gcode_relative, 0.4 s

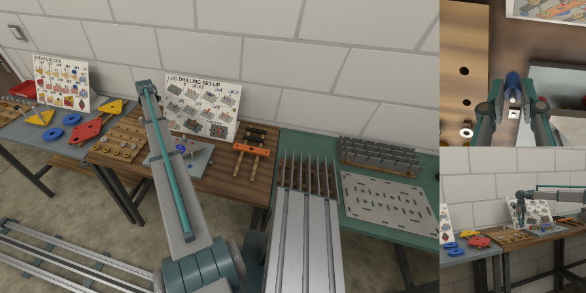R 546 -608 77, 0 0 -100, -99 -15 0, 19. Base. Camera -21 93 786, 20 -67 -72, -96 -29 0

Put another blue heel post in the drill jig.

G91 G1 X-73.6 Y46.4 Z37.5 A-0.1 B-0.1 C3.9 S9.9
